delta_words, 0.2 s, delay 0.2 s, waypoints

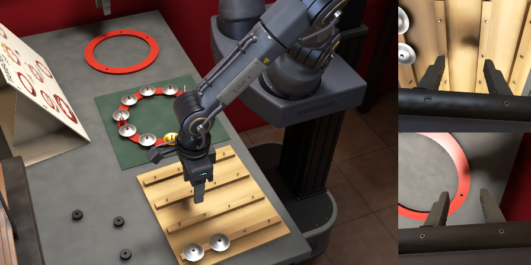R -301 854 1433, 0 100 0, -56 0 83, 44. L -9 882 722, -1 100 1, -35 -1 94, 56. Camera 1766, 0 70 71, 100 0 0

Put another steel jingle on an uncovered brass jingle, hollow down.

R right 0 L right 47 down 6 near 82 ccw 3
